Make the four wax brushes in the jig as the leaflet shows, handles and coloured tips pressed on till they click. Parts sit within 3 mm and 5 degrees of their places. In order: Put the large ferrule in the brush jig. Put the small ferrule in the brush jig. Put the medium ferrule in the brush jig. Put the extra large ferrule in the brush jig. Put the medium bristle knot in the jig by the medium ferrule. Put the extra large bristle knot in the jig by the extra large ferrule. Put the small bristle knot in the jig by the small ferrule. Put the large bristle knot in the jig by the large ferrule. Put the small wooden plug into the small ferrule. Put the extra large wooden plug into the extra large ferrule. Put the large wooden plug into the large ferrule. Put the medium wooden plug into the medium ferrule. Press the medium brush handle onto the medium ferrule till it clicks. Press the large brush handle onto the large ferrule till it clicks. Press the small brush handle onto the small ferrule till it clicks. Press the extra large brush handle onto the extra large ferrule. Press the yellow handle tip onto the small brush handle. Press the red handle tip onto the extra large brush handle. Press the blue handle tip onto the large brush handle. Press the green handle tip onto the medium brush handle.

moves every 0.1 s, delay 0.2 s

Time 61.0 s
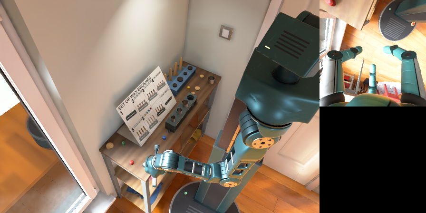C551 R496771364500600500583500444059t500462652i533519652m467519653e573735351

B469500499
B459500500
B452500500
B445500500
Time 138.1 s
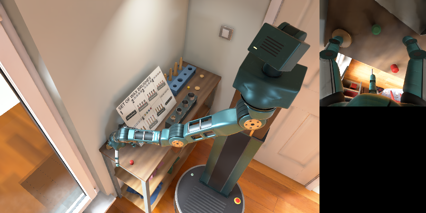C551 R444804416500600500583500444148t500416652i573542652m427542652e523732396

R504502493
R505501491
R505501490
R505501490
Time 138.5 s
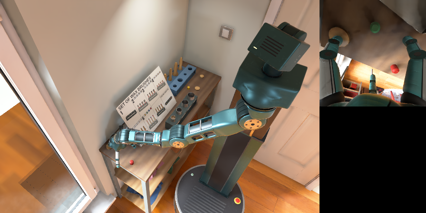C551 R445805414499600500583501444148t500415652i573542652m427542652e523733395

R505501491
R505501492
R504499492t500502501
R503490494t500502501
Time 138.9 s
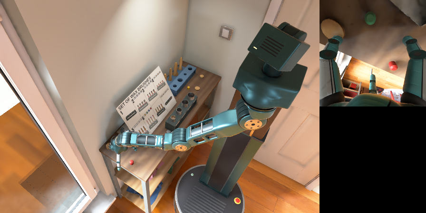C551 R447805410499600500583501444148t500415652i573542652m427542652e527737393

R501478497t500502501
R499464500t500499500
R500457500
R500460501
